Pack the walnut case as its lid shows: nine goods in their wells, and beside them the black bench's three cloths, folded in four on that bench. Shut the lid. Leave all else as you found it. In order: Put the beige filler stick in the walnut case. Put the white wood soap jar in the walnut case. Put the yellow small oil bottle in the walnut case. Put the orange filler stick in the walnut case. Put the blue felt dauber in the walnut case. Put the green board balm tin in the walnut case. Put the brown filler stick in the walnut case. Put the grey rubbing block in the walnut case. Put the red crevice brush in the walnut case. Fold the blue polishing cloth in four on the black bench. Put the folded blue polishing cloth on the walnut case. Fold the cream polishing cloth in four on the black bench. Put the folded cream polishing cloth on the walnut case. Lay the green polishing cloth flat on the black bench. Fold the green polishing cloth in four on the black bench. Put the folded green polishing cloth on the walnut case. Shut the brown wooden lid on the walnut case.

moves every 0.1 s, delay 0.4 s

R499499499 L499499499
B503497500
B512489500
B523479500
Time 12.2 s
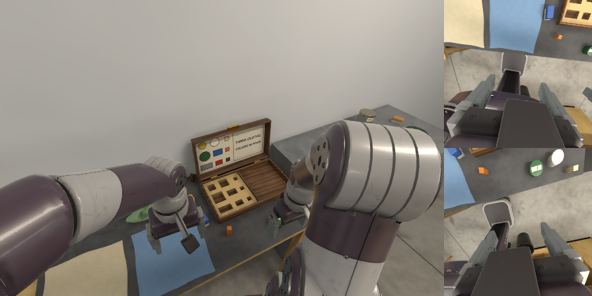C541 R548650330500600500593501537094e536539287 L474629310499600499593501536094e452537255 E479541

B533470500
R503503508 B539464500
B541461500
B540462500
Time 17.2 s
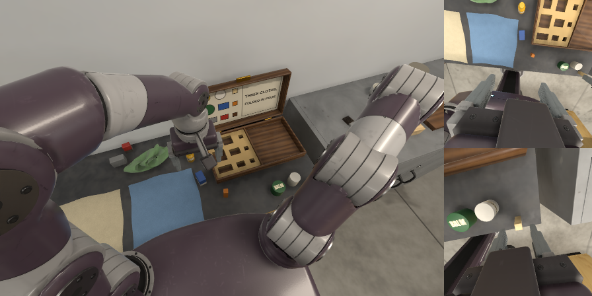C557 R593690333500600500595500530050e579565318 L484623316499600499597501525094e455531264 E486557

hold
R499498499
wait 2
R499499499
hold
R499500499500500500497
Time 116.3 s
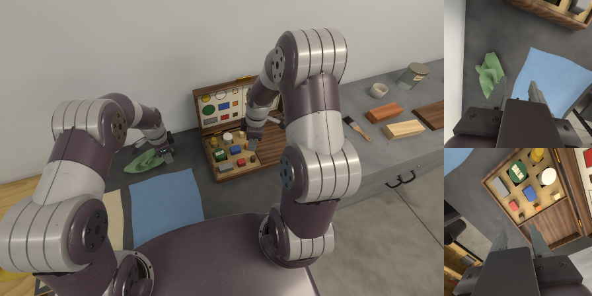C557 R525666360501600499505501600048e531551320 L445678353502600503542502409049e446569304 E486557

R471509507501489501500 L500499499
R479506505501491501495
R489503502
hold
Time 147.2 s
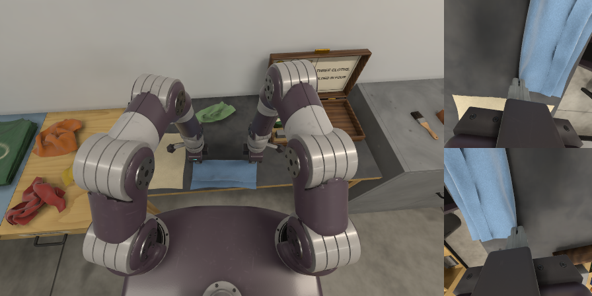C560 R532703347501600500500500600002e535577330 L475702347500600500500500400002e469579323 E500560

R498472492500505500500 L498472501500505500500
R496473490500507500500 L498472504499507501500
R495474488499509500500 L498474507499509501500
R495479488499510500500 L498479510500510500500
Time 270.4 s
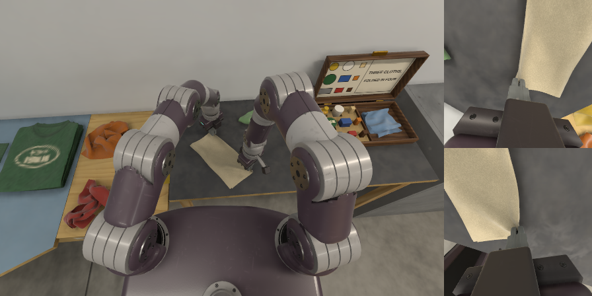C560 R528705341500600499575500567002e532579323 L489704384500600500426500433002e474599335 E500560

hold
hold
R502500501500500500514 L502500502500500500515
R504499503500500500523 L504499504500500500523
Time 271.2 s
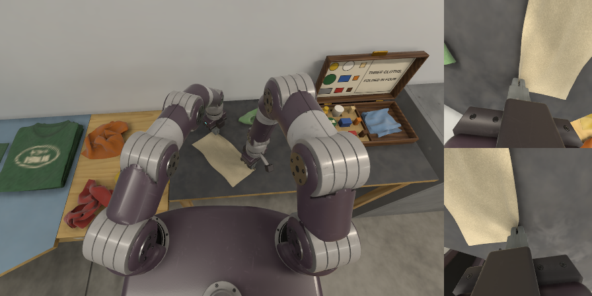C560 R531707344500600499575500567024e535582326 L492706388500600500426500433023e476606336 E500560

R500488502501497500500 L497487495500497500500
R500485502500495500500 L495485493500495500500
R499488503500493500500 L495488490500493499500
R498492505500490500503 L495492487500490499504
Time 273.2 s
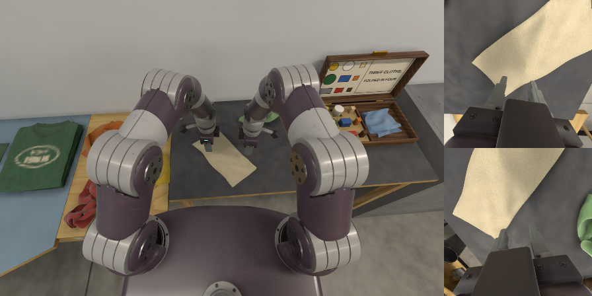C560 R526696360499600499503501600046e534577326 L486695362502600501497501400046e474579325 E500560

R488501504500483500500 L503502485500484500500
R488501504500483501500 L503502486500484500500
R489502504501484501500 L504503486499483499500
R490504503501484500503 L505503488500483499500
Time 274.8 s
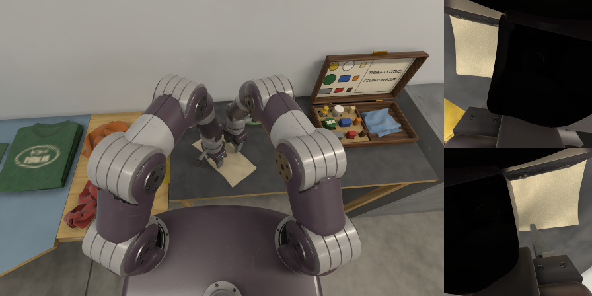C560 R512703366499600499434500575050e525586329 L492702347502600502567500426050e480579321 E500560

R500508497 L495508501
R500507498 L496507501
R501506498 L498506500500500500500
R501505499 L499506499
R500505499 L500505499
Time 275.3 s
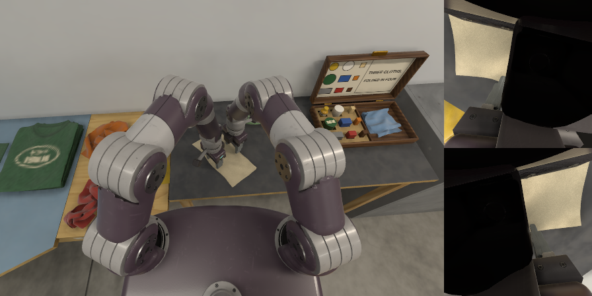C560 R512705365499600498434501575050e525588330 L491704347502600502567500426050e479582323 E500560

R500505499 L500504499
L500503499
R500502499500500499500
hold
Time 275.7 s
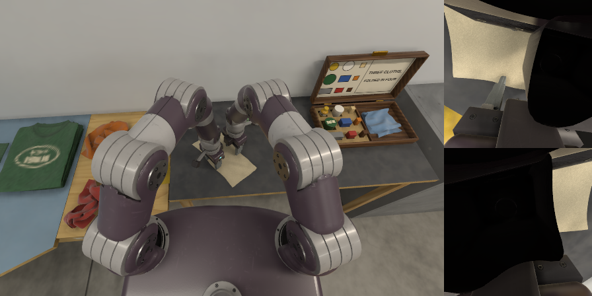C560 R512707365500600498434501575050e525590330 L490706348502600502567500426050e479584323 E500560

hold
R500502499500500500493 L500503499499500500493
R500502499499500500490 L500503499499500500490
L500503498500500500494
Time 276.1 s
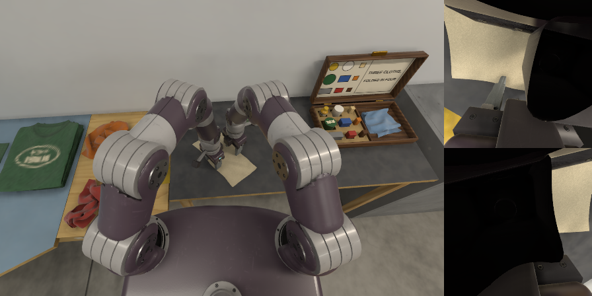C560 R512708365500600499434501575050e524591331 L490707348502600502567500425050e479585324 E500560

R501502499500500499497 L500503498
hold
hold
hold
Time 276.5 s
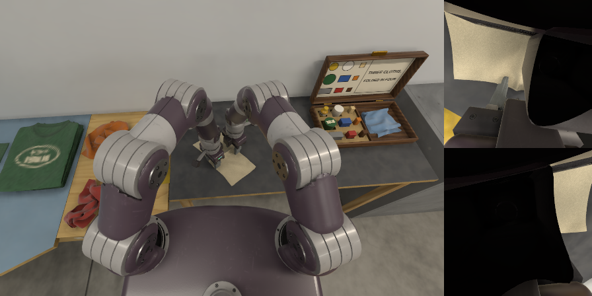C560 R512708365500600499434501575040e524591331 L490707349502600501567499426040e479585324 E500560

R500502498499500500494 L500503498500500500494
hold
R501503498500500500500
hold
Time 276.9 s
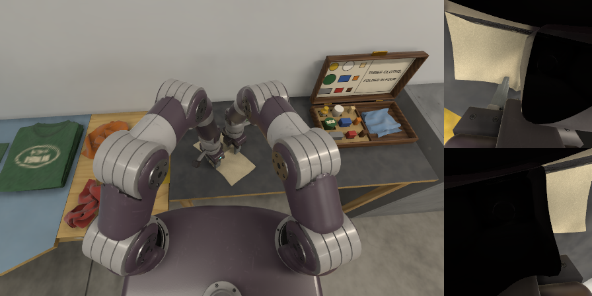C560 R512708366500600499434501575037e524591331 L490707349502600501567499425038e479585324 E500560

hold
hold
R501502498500500500493 L499503498500500501493
hold
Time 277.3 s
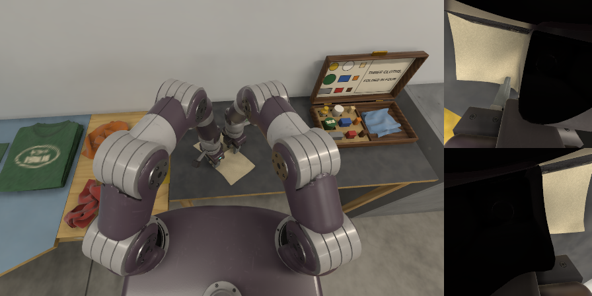C560 R512708365500600499434501575032e524591331 L490707348502600502567500425032e479585324 E500560

L500503498499500500493
R500503499
R500503499499500500492 L499503499500500500492
hold
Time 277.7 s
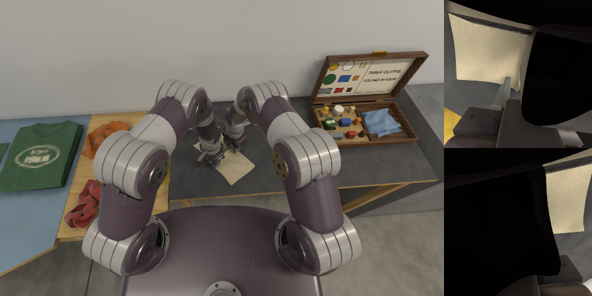C560 R512708365500600499434501575025e524591331 L490707348502600502567500425025e479584324 E500560

R500503499500500500500
hold
R500503499500500500493 L500503498500500500492
hold
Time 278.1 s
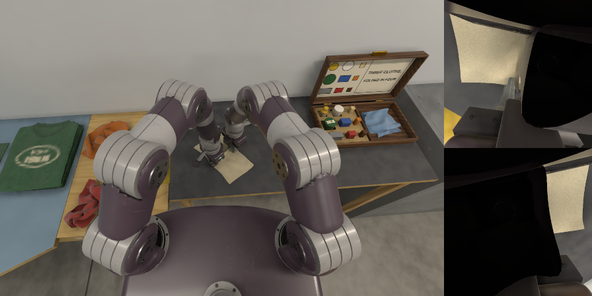C560 R512708365500600498434502575017e524591331 L490707349502600501567500425018e479585324 E500560

hold
hold
R501503499500500500495 L500503499500500500496
hold
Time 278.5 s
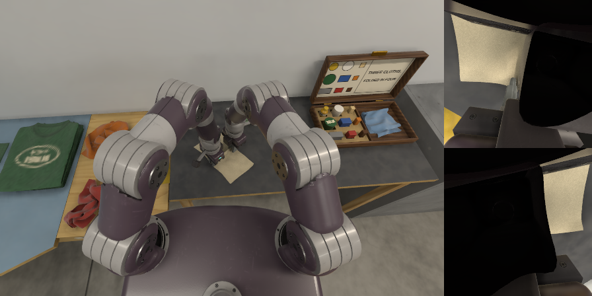C560 R512708366500600498434502575012e524591331 L490707348502600502567500426010e479585324 E500560

hold
hold
hold
L499503499500500500490
R501503498500500500490
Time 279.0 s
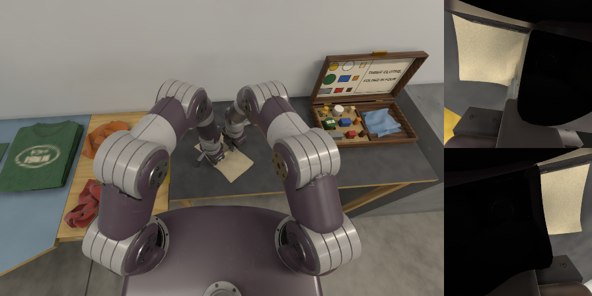C560 R512708366500600498434501575006e524591331 L490707349502600502567500426006e479585324 E500560

hold
hold
hold
hold
hold
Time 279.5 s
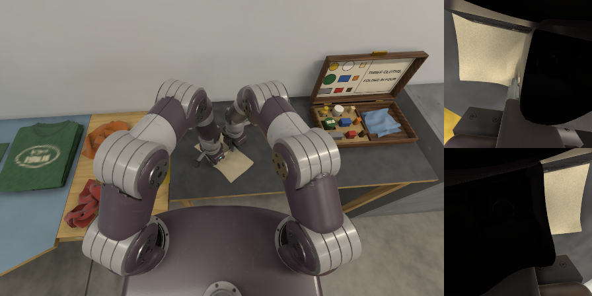C560 R512708366500600498434501575004e524591331 L490707349502600502567500425004e479585324 E500560

R501496498500501500500 L500496498
R500490498 L500490498500501500500
R500484499501501501500 L500485498
R500482498 L500483498501501500500
R500480497500502501500 L501480498501502500500
R501479496499503500500 L500479497500502500500
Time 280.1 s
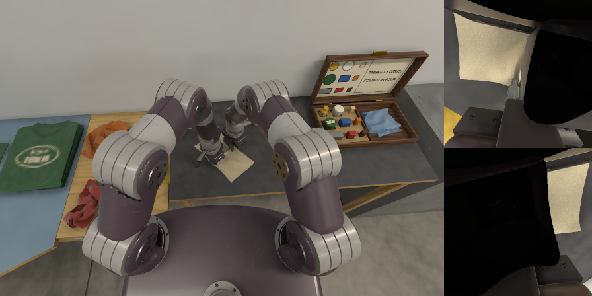C560 R512706365500600498434501575003e524589330 L490705348502600502566500425004e479582323 E500560

R502476496499503500500 L500476498500503500500
R502474495500504500500 L500474498500504500500
R502473494500504500500 L500473497500504500500
R502474493499504500500 L499474496500504500500
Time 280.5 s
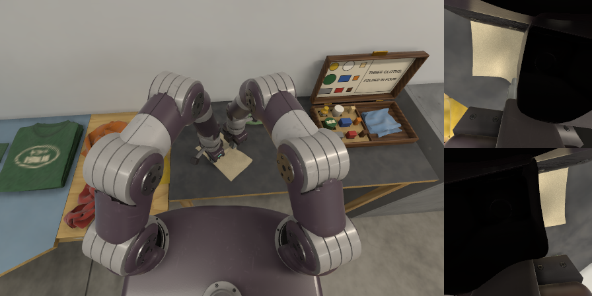C560 R512699364498600499436500577003e525584328 L490698347503600503564500424004e478577321 E500560

R503477491499506500500 L500477496500506500500
R504480488500509500500 L501481495499508500500
R506485484500511500500 L502485493499510500500
R507487481499512500500 L502486491500512500500
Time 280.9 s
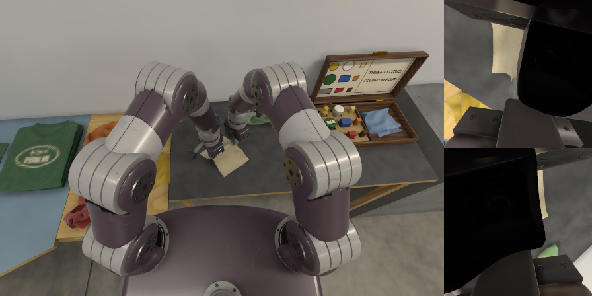C560 R513687362498600499441500580003e527572323 L490686347503600503560501420004e476566315 E500560

R507487480499513500500 L502486491500513500500
R507487480500513500500 L502487491500514500500
R507489480500513500500 L502490492500513501500
R506491481499513500500 L501492493500513501500
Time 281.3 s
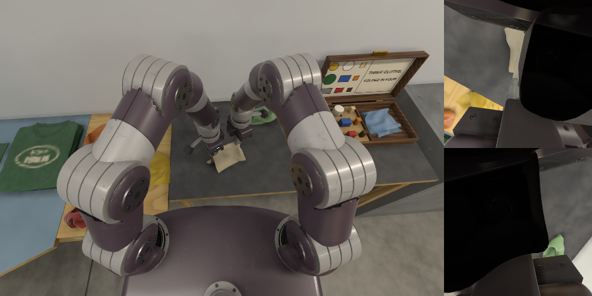C560 R515680357498600499452500588003e529566319 L491679345504600502549500413004e475562312 E500560

R505496484499513500500 L501495495500513500500
R503501487500512500500 L500500497500513500500
R501503490500512500500 L499503499500512500500
R501505493500511500500 L499505501500510500500
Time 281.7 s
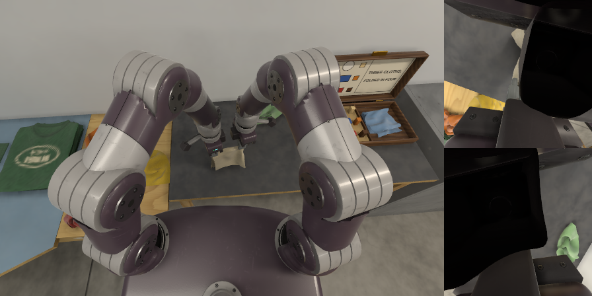C560 R518675349498600500470499595003e531559313 L491674341503600502531501405004e474557308 E500560

R500508498500507500500 L499508503500507500500
R500510502 L499510506
R500511506 L499512508
R499512509 L499512510
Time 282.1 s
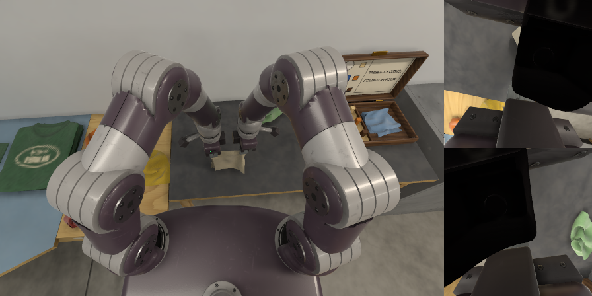C560 R519676344498600500488500599003e532557311 L491675341504600501513500401004e474557308 E500560

R499513511 L499513511
R499513512 L498513512
R499513513 L498513513
R499513513 L499513513
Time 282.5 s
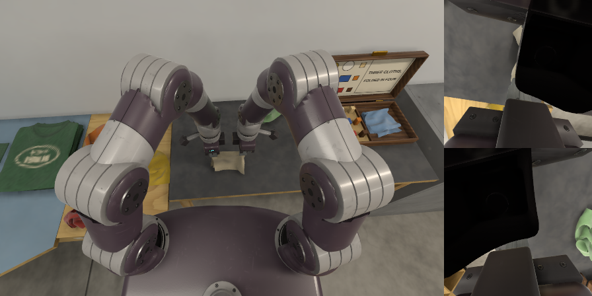C560 R519680346498600500492500600003e531560313 L491680344504600500509500400004e475561311 E500560

R499513513 L499514513
R499513513 L499513513
R499514513 L498513513
R499513513 L498513513
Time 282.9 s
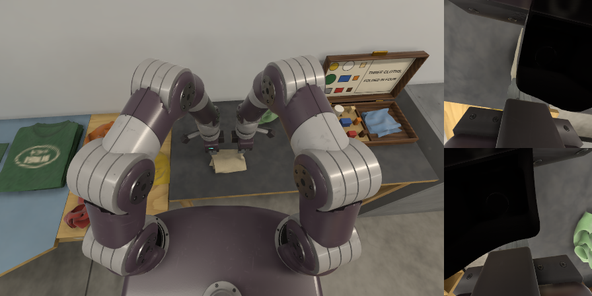C560 R519687351498600499492500600003e530566318 L491686350504600500509500400004e475567316 E500560

R499512513 L499513512
R499511512 L499511512
R499511512 L499510512
R499510512 L499510512
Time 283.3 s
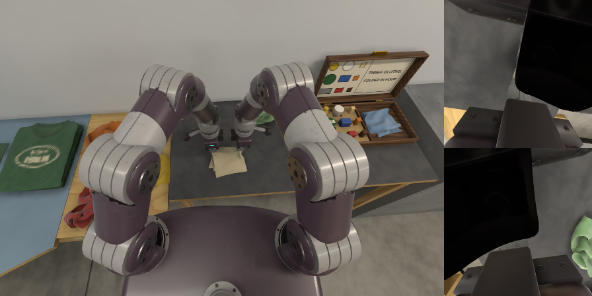C560 R518693358498600499492500600003e530573323 L490692356504600500509500400004e475574321 E500560

R499510512 L498510511501501501500
R499510512 L498510511
R500509511501501499500 L499510512
R500508511 L499509511
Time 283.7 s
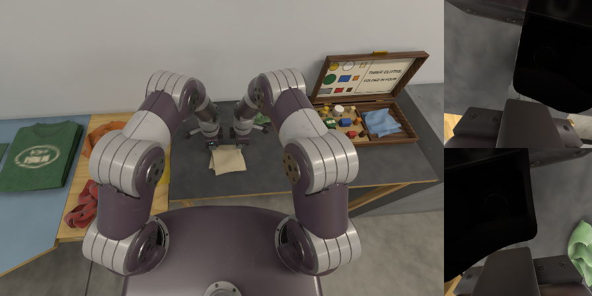C560 R518699364498600499492500600003e529581328 L490698362504600500509500400004e475582326 E500560

R499508511 L499508510
R499507511500500500500 L498507510
R499506510 L498506510
R499506508 L499505509
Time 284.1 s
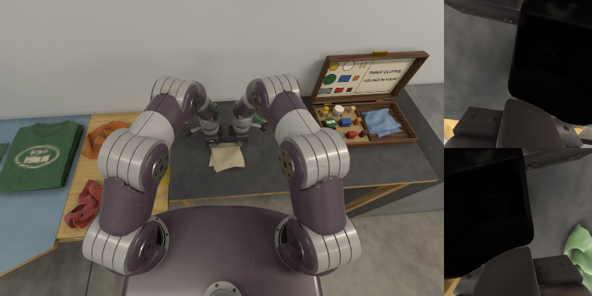C560 R518703369498600500492500600003e529586330 L489702367503600500508500400004e475586328 E500560

R500504505 L500503505
hold
hold
hold
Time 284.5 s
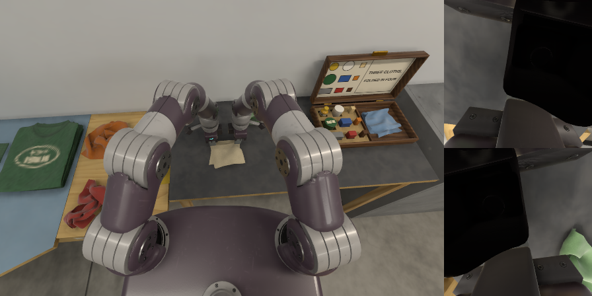C560 R517706374498600499492501600003e529593333 L489706372503600500508500400004e475592331 E500560

hold
hold
L500500500
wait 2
L500499500
hold
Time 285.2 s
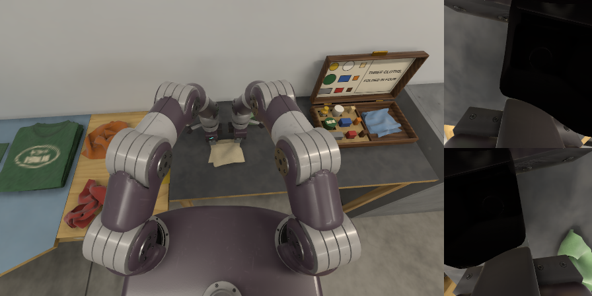C560 R517706375498600499492500600003e529593334 L489706373503600501508500400004e475593332 E500560

R500501499501500500514 L500500500500500500515
R500501501501500500508 L499499501500500500508
R500501502500500499515 L499498503500500500509
R499498503 L500498504
R499497503500500500512 L500498503500500500509
R500497503 L499497503
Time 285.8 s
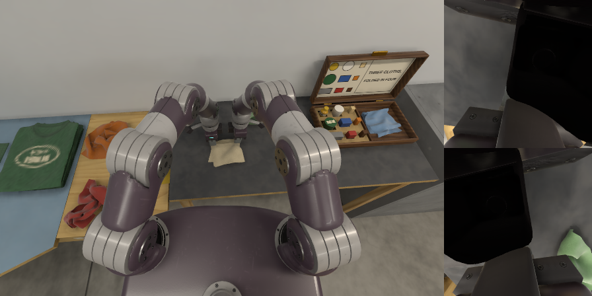C560 R517707375498600500492500600017e529593333 L489706373503600501508500400019e475593332 E500560

R500496503 L499496503
R500493501 L500493501
R500490500 L500490500
R500488499 L500488499
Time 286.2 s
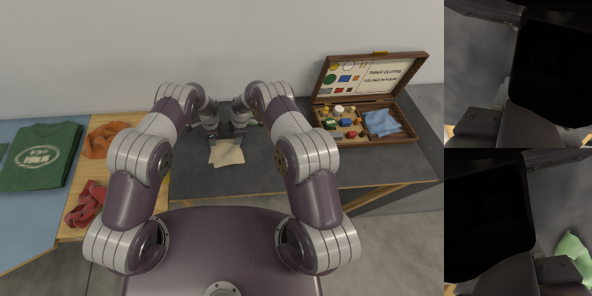C560 R517706376498600499492501600032e529594333 L489706375503600500508500400031e474594332 E500560

R500488499501500500505 L500488499500500500505
R500492499 L500492499
R500497498500500500497 L500497499500500500497
hold
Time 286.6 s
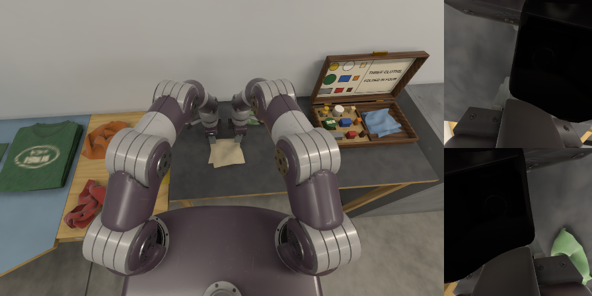C560 R517704377498600499492500600032e529592333 L489703375503600501508500400031e474592332 E500560

hold
hold
hold
hold
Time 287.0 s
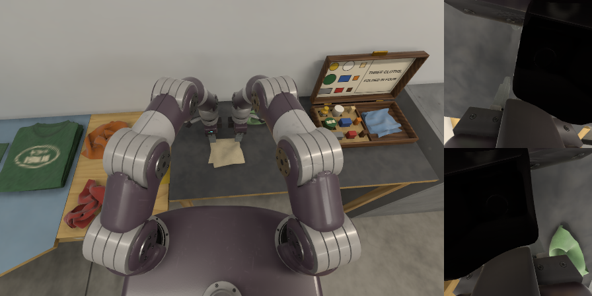C560 R517701377498600500492500600034e529590333 L489700376503600501508500400033e474590331 E500560

hold
L499499498
hold
L500499499
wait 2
R500504499499500500500 L501504498499500500500
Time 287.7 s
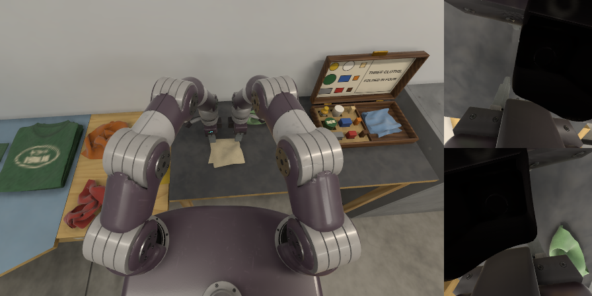C560 R517701377498600500492500600034e529590333 L489700376503600501508500400033e474590331 E500560

R500509498498500500500 L501509497
R500511497 L501511497499500499500
R500509497499500501500 L501509498499500499500
R499507498 L501507498
R500506499 L500506498
R500505499 L500505499500500500500
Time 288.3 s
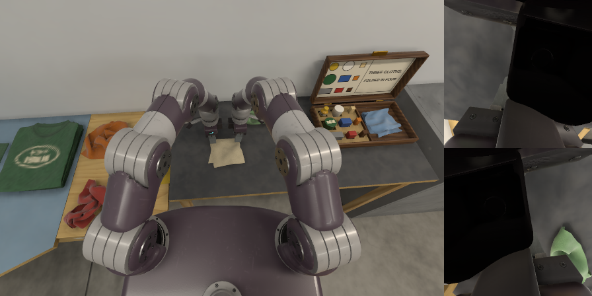C560 R517704377498600498492502600034e529593334 L489703375504600499508499400033e474593332 E500560

R500505499 L500505499
L500503499
hold
hold
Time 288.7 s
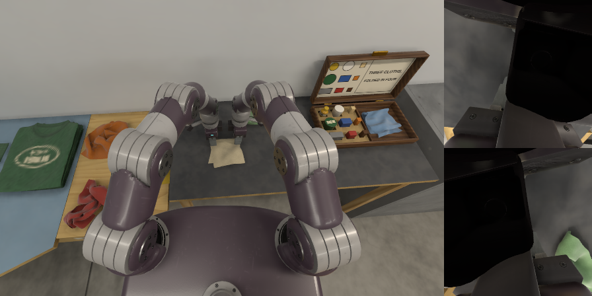C560 R517707376497600497492503600034e529595334 L489706375504600498508498400033e474595332 E500560

R500501499500500500494 L500503499500500500494
hold
hold
hold
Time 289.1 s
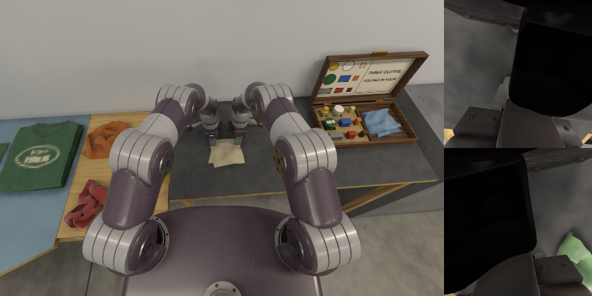C560 R517708377497600497492502600034e529597335 L489707375504600498508498400034e474596333 E500560

R500501500500500500494 L499502499500500500494
hold
hold
hold
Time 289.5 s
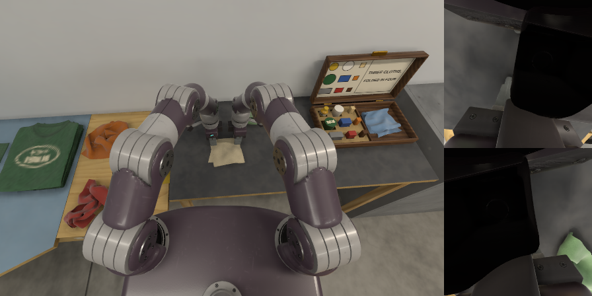C560 R517708377497600497492503600028e529597335 L489707375504600498508497400028e474596334 E500560

R500501499500500499493 L500503498500500500492
hold
hold
hold
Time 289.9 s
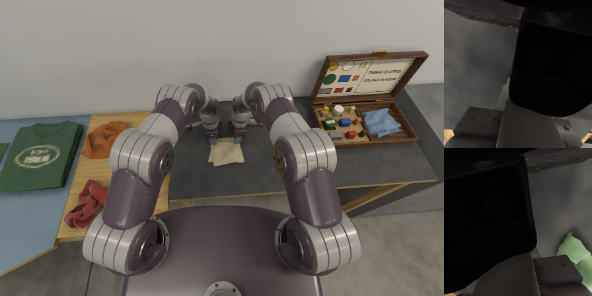C560 R517708377497600497492503600022e529597335 L489707375504600497508497400022e474596334 E500560

R500501499500500500494 L499503499501500500495
hold
hold
hold
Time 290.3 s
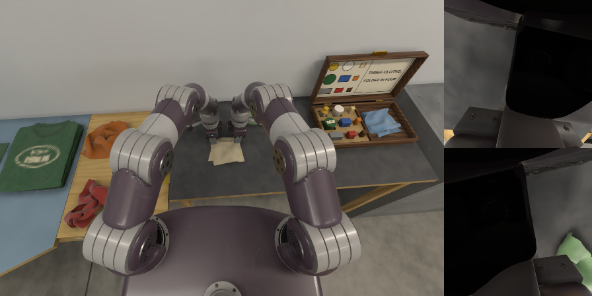C560 R517708377498600497492503600016e529597335 L489707375504600497508497400014e474596334 E500560

R500501499500500500494 L499503498500500500494
R501501499500500500494 L500503498500500500494
R501501498
hold
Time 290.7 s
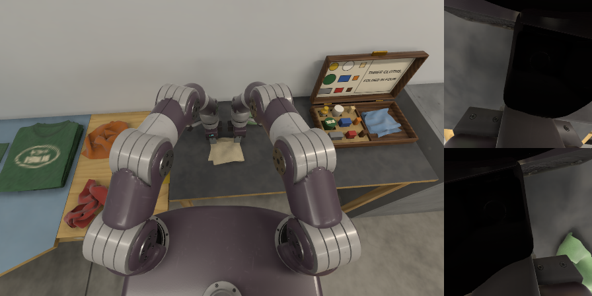C560 R517708377498600497492503600011e529597335 L489707375504600498508498400011e474596334 E500560

hold
R501502498500500500500
hold
hold
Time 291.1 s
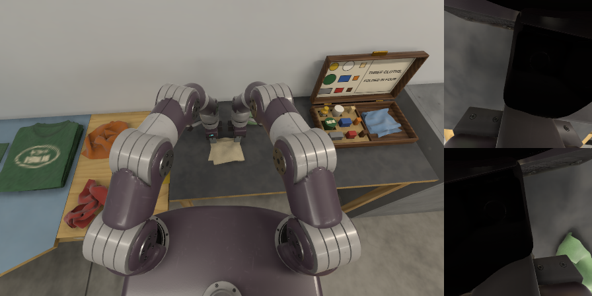C560 R517708377498600497492503600007e529597335 L489707375505600498508498400006e474596333 E500560

hold
R501495497501500500500 L499496497
R501488496 L499489496501500501500
R501484496502500500500 L500484496
R501482495 L501482495502500500500
R502480495 L502481495
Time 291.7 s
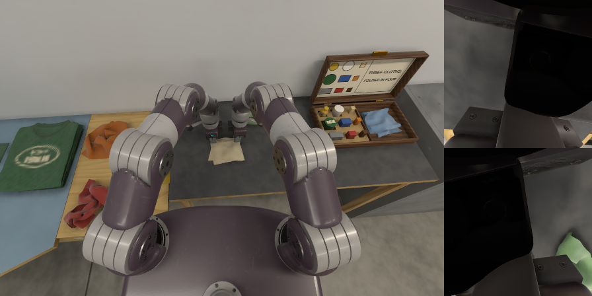C560 R517708377497600497492503600007e529597335 L489707375505600498508498400006e474596333 E500560

R503479496 L502479495500500500490
R504476495500500500490 L503476495500500500500
R504473494 L504473494
R505472493 L504471493
